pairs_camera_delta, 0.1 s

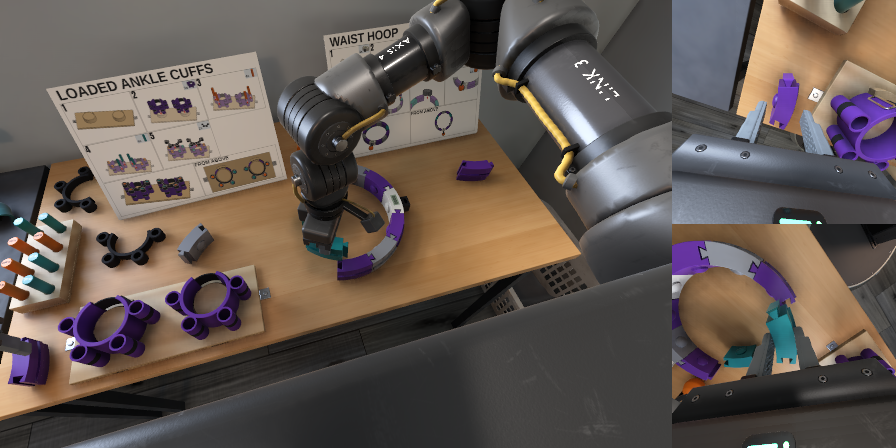R -16 33 620, 0 53 85, -28 82 -50, 28. L -567 225 548, 0 53 85, 91 -36 22, 47. Head -16 58. Camera 664, 0 -53 -85

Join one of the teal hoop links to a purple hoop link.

R: position x=-10 y=+17 z=+1 rotation rx=-0.1 ry=-1.1 rz=-1.7 grip=-28 | L: position x=+1 y=+0 z=+0 rotation rx=+0.0 ry=+0.0 rz=+0.0 | head pan=-0.1 tilt=-0.1
